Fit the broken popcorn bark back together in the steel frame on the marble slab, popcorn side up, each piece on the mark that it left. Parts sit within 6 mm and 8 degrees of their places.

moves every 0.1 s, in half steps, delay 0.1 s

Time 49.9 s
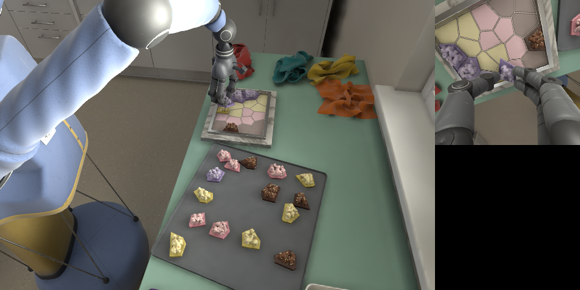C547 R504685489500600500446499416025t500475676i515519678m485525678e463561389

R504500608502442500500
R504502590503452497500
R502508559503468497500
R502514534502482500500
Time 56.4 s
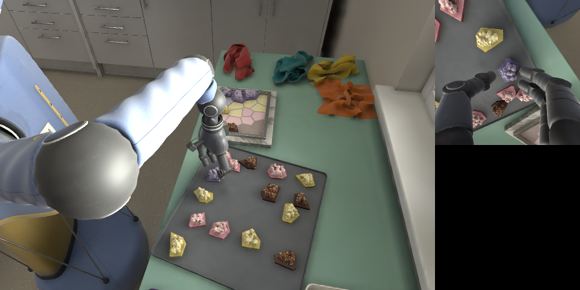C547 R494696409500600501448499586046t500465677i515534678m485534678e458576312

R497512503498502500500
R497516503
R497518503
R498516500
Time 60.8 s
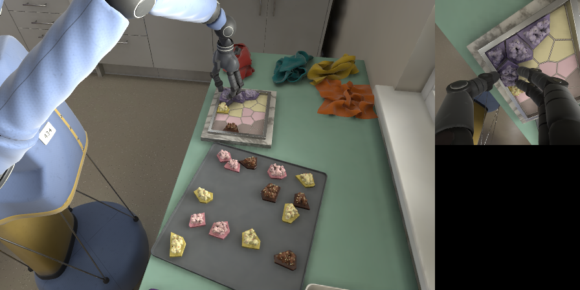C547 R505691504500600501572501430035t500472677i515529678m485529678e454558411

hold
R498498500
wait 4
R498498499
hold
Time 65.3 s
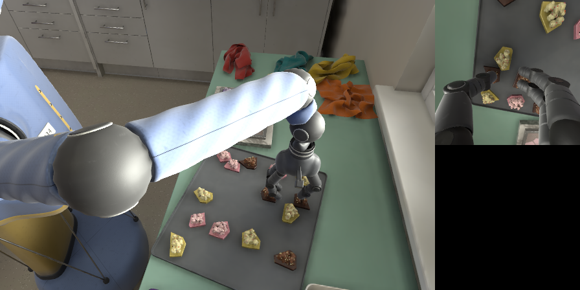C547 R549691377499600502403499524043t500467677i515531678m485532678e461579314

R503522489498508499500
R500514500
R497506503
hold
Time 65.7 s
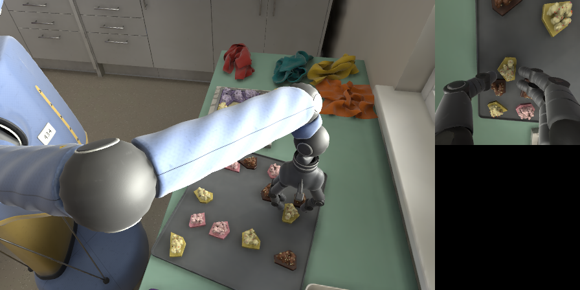C547 R550696373499600501406499533043t500467677i515531678m485532678e462583312

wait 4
R499496502
R499494504
hold
hold
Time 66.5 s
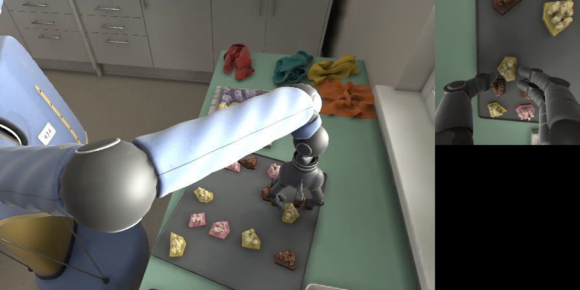C547 R550696373500600501405499533043t500467677i515531678m485532678e462583312

R498498500
hold
R500504498
R500510498
R500518498500502498500
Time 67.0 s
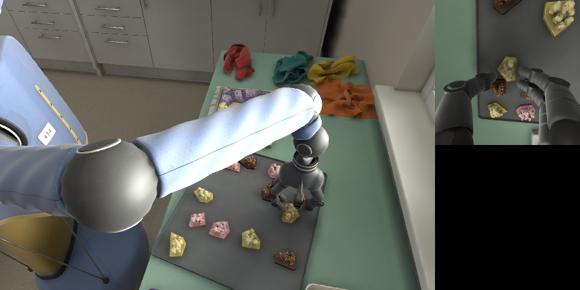C547 R551697373500600501405499533043t500467677i515531678m485532678e463583312

R498520500
R497516503
R497510503t500505500i500495500m500496500
Rt500513500i500487500m500488500e504500507
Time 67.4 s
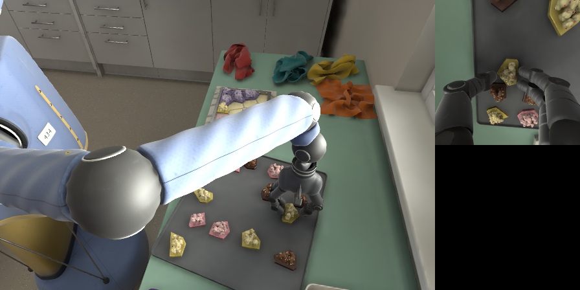C547 R551702372500600501406500533042t500467677i515531678m485532678e463586311

Rt500513500i500487500m500488500
Rt500502499i500499499m500499499
Rt500504497i500498498m500499498
Rt500507496i500496497m500496497
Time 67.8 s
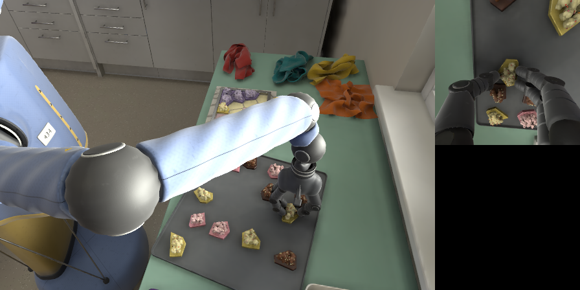C547 R551702372500600501406500533032t500472678i515526679m485527679e463585312

Rt500508497i500494498
R499490502t500508498i500493498m500494499
R499482502
R497462505500498500500
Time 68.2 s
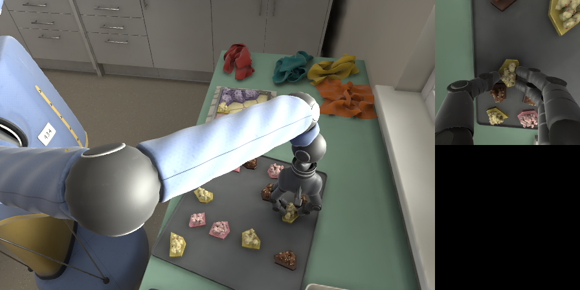C547 R551701372500600501406500533031t500473676i515526678m485527678e463585312

R496444509500494500500
R492434525500488500500
R484436543500480502500
R477452567500468502500
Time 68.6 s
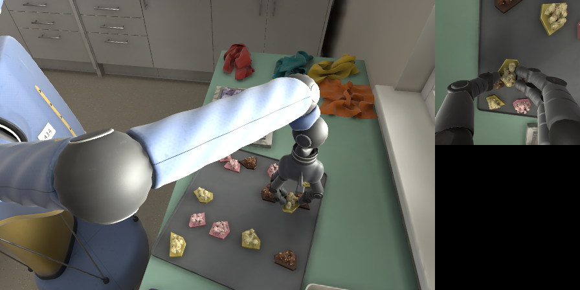C547 R550690376500600501404500527031t500473677i515526678m485527678e461580313

R470474588502458500500e507476546
R465488608504448499500
R461492619504442501500
R460498623504442501500
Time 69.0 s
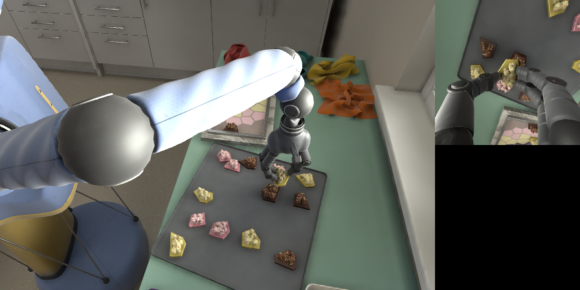C547 R543685397500600503400500492031t500473677i515526678m485527678e462573323

R459498625506440501500e516490564
R458498624508440498500e512486565
R458496624508440498500
R456496624506440499500
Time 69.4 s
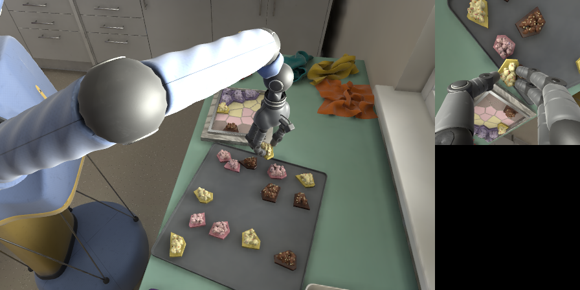C547 R535685424498600506414501448031t500473677i515526678m485527678e465569338

R459498625507440496500
R459498627507440496500
R460498623507440496500e506492583
R459498625507438496500e503492586
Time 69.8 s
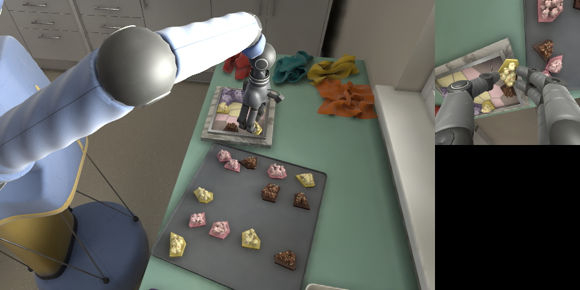C547 R527685453497600509447506415031t500473677i515526678m485527678e467567355

R458496624509440496500e500496582
R461498619509444496500
R463498610507448496500
R468500594507456496500
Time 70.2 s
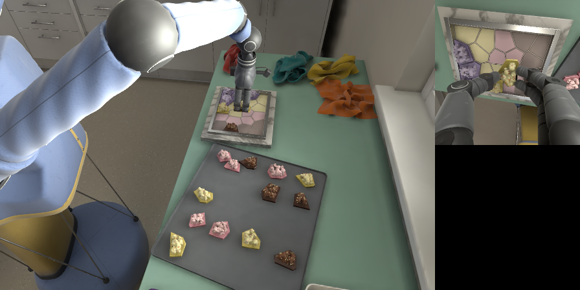C547 R519685480495599512490511401031t500473677i515526678m485527678e466564375

R477502574507466494500
R483508549505476497500
R489516530504486499500
R495522514502494500500
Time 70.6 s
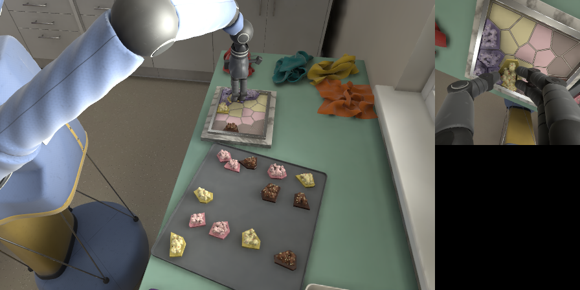C547 R514686494495599514514514402031t500473677i515526678m485527678e466565388

R497520505
R498512500
R498506500
hold
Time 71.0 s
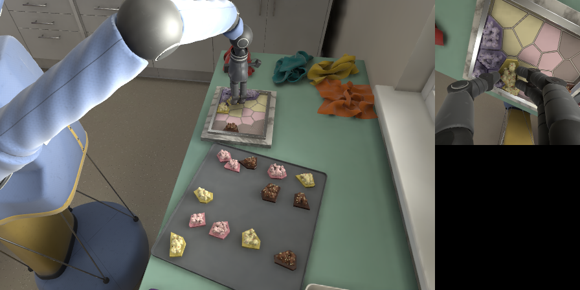C547 R514691495495599514516515402031t500473677i515526678m485527678e467567389

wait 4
R496500501
hold
R498498500
hold
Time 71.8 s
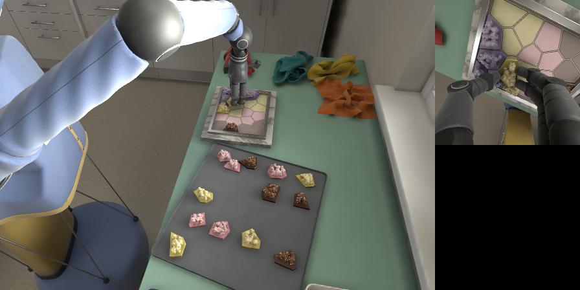C547 R514691495495599514516515402031t500473677i515526678m485527678e467568389

hold
R498504500507500494500
R496510501514500490500
R498514499
R498518500
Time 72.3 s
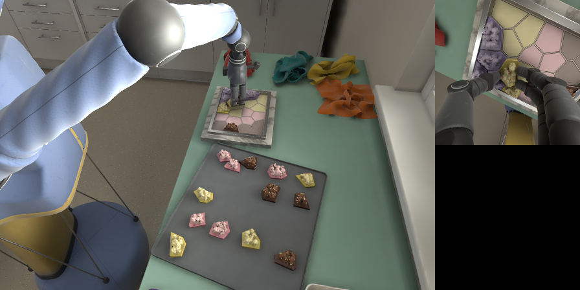C547 R514692495498598519516519403031t500473677i515526678m485527678e469569383

R499514504
R499508502t500505499i500495499m500495499
R498502500t500502500i500498500m500498500
R497498503t500499500i500501500m500501500
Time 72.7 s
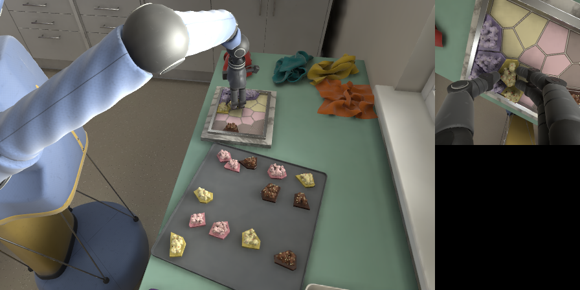C547 R514696495499598520516520403031t500473677i515526678m485527678e470571383

R497492503t500498500i500502500m500502500
R499484502t500498500i500503500m500503500
R500472498
R501464494t500497500
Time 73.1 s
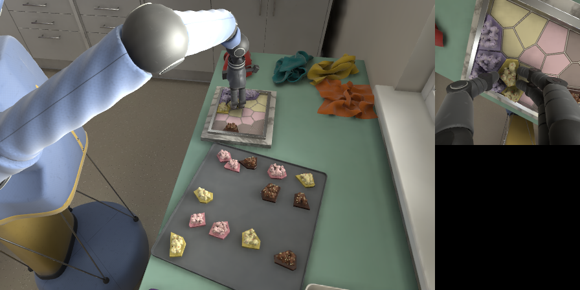C547 R514695495499598520516520403035t500471677i515528679m485529678e470570383

R501470479
R503482462496500499500e491484482
R507492436494500499500e491482471
R512496415494500499500e491482455
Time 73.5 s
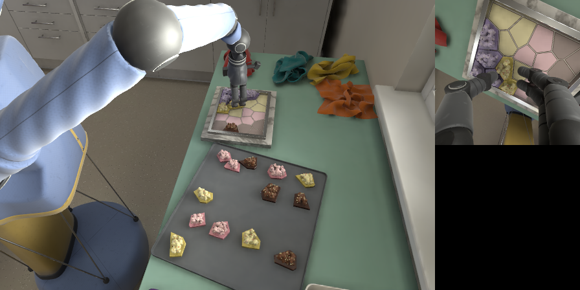C547 R515689490499598519516519403039t500468677i515530679m485530678e467566379

R515498395492500500500e490484445
R517498385489498499500
R517496378487498499500
R517496378488500501500
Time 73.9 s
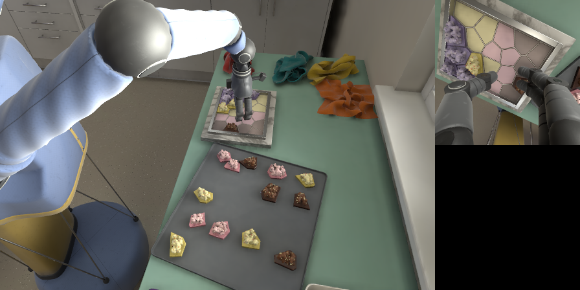C547 R518689467500599514517514402040t500468677i515530679m485530678e464561366

R518496380490500500500e497508429
R516498381489500499500e500516426
R514504389487500499500e506526431
R512504408490500500500e507526447
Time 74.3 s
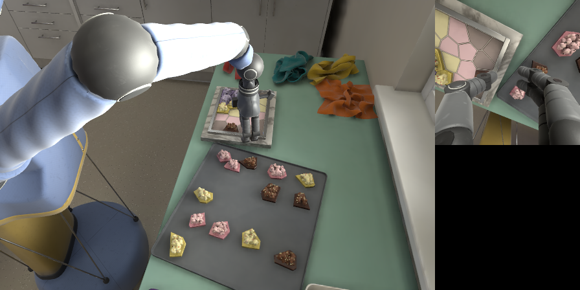C547 R522689439500600507517507402040t500468677i515530679m485530678e461561349

R509514430492500500500e510530458
R507520453494500499500e517536469
R503524477e519534485
R500522492e514522499
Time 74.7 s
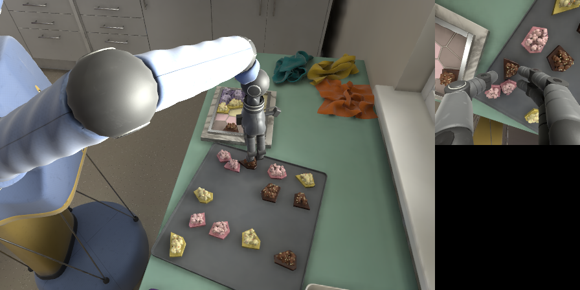C547 R524692423500600502517502402040t500468677i515530679m485531678e463567337

R498514499e510512506
Re507508504
R496500501
hold
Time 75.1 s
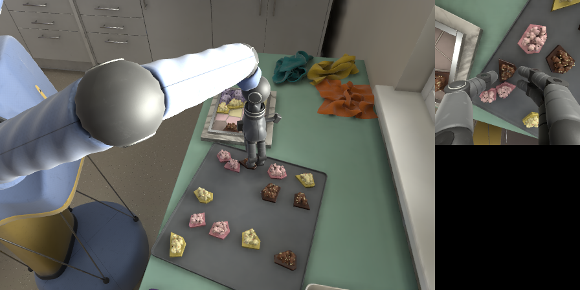C547 R524696421500600501517501402040t500468677i515530679m485531678e464569336

R499498502
hold
hold
hold
